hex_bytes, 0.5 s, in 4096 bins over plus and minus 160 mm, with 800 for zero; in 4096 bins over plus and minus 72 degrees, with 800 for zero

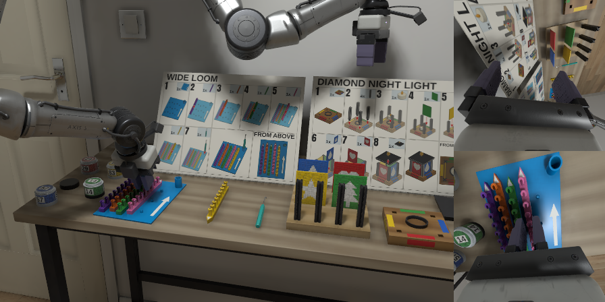R -209 446 944, 11 93 35, 96 -1 -29, 15. L 355 170 1050, 2 100 -9, -56 -6 -83, 94. Base. Camera 1300, 0 36 93, 100 1 0

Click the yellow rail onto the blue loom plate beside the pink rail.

917CD57A28128007CFB7D800800800800800800000800800800
